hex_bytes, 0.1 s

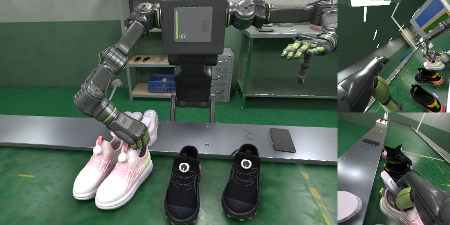R -101 427 604, 15 94 32, 89 0 -45, 0, tips 17 36 122, 16 54 124, 7 45 62, -10 43 55, -21 42 50. L 355 218 638, -50 77 -39, 62 63 46, 96, tips 15 36 106, 21 -130 107, 4 -130 108, -13 -131 104, -31 -124 84. Camera 513, -1 46 89, 100 3 0

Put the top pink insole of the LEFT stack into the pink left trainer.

7FB7F980E8067DE806FE97FF7EF80D8008008008008008008008008008008008007FF7FE801800800800000800800800800800800800800800800800800800800800
